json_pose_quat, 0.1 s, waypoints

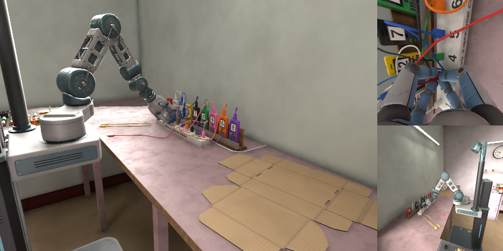R 602 196 54, 66 -3 -75, -52 70 -49, 8, tips 0 -19 154, 8 0 152, 0 8 152, -19 0 156. Base. Camera -42 -921 416, 54 79 -30, 83 -56 1
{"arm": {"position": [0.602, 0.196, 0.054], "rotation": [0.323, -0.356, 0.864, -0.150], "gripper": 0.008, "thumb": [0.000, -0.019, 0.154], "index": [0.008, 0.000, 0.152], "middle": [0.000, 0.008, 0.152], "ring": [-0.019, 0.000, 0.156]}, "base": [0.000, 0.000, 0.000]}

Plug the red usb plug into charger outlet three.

{"arm": {"position": [0.598, 0.195, 0.042], "rotation": [0.309, -0.361, 0.867, -0.147], "gripper": 0.000, "thumb": [0.000, 0.012, 0.132], "index": [-0.028, 0.000, 0.116], "middle": [0.000, -0.029, 0.116], "ring": [0.028, 0.000, 0.114]}, "base": [0.000, 0.000, -0.001]}
